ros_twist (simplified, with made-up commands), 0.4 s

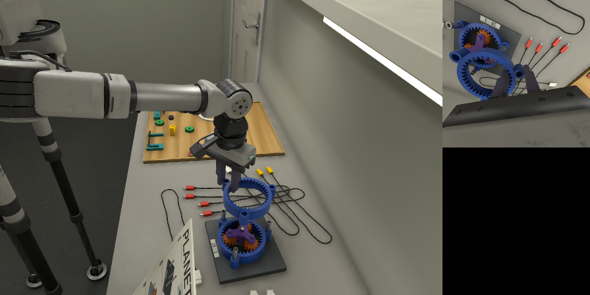R 680 -241 123, 0 0 -100, -69 72 0, 30. Base. Camera 587 -802 641, 11 80 -59, 99 -12 2

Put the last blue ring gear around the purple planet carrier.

twist: {linear: {x: -0.025, y: -0.094, z: -0.038}, angular: {x: 0.00, y: -0.01, z: -0.24}}
gripper: {position: 0.000}
cmd_vel: {linear: {x: 0.000, y: 0.000}, angular: {z: 0.000}}
